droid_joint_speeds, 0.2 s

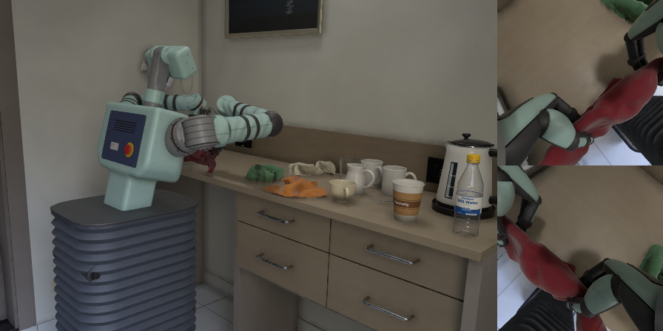R joints 103 29 -65 95 138 -111 131, 400 78 927, -73 17 -67, 68 -1 -74, 3, tips 13 27 105, 18 43 104, 5 42 107. L joints 93 80 -67 116 149 -110 98, 406 212 928, -75 -15 -64, -65 0 76, 2, tips 12 -26 105, 18 -40 105, 3 -41 106. Torso joints 147. Base. Camera -797 -1386 1259, 68 70 -20, 72 -70 2

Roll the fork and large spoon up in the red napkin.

[0.06, 0.08, -0.03, 0.50, -0.06, 0.17, 0.34, 1.00, 0.000, 0.000, 0.000, 0.000, 0.000, 0.000, 0.000, 0.000, 0.000, -0.04, 0.31, 0.09, 0.56, -0.06, 0.21, 0.14, 1.00, 0.000, 0.000, 0.000, 0.000, 0.000, 0.000, 0.000, 0.000, 0.000, -0.010, 0.000, 0.000, 0.00]
